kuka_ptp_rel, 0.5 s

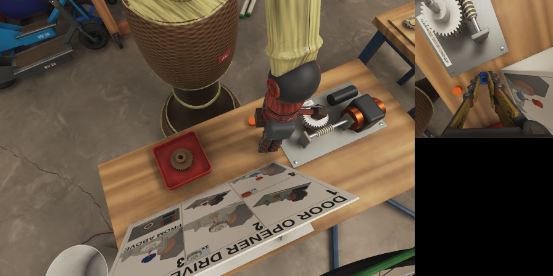R joints 21 29 19 106 0 25 115, 524 -189 30, 1 -1 -100, 69 -72 1, 20. Torso joints 264. Camera 601 -447 643, -31 24 -92, 73 68 -7

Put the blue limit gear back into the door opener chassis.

PTP_REL {A1 -1.62, A2 -6.09, A3 -2.76, A4 1.50, A5 0.42, A6 7.64, A7 -0.38}
GRIP(0.2)
